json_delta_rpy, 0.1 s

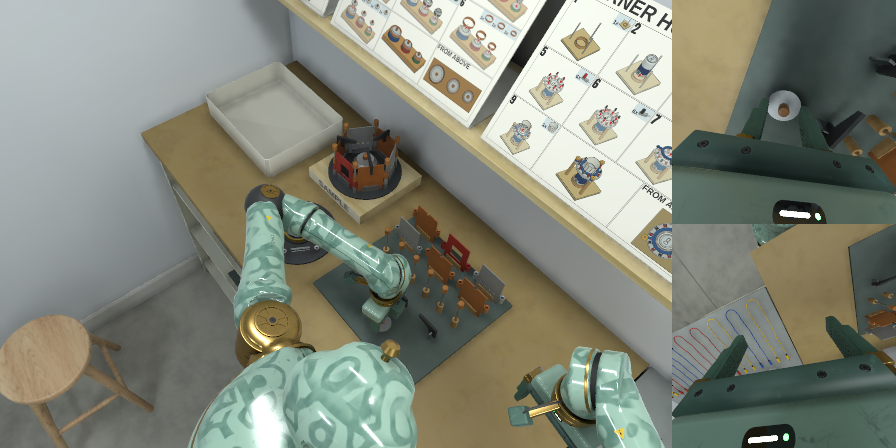R 402 -89 323, 0 0 -100, 0 100 0, 110. L 350 303 35, 0 0 -100, 90 44 0, 41. Base. Camera 21 -150 1169, 25 53 -81, 90 -45 -1

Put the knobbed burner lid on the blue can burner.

{}
